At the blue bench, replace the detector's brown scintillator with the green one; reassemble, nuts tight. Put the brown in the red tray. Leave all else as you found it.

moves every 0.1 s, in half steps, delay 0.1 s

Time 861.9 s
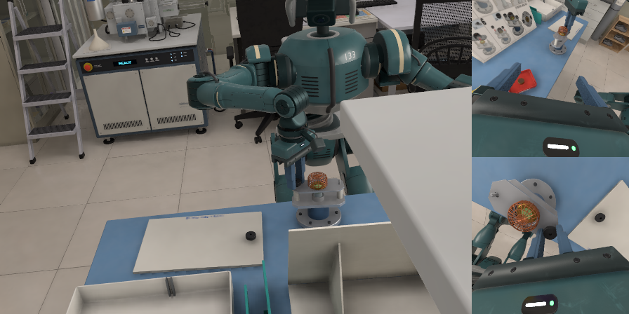C529 R518653488500600501424500435024e465607540 L612629511420547462459504591110e672658581

R500500497501624502500
R500500497500624503500
R500500497500622503500
R499500498500622503500
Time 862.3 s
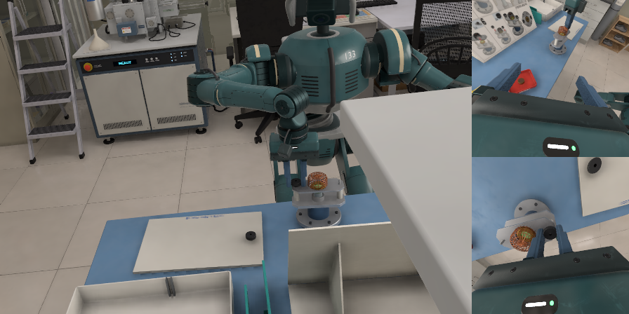C529 R518653488500600501402500519024e465605540 L612629511420547462459504591110e672658581

R499500498498622501500e501482504
R499500498501624502500
R499500498501624502500
R499500498501622502500
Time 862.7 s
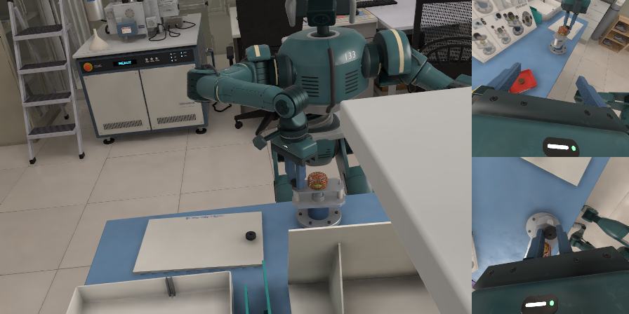C529 R518653488500600501453500588024e465602541 L612629511420547462459504591110e672658581

R499500498500614503500
R500500500501574502500
R500500500501530502500
hold
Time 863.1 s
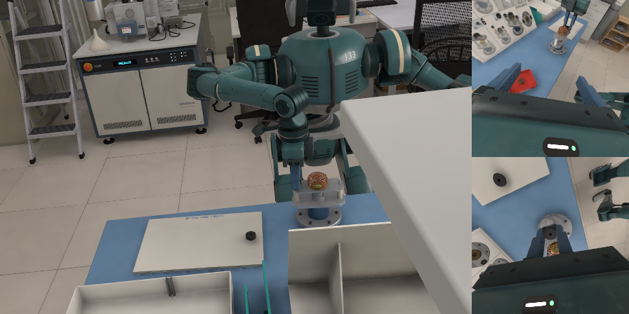C529 R518653488500600500517500599024e465601541 L612629511420547462459504591110e672658581

hold
R500500500500488500515
R500500500500470500506
R500500500500434500500
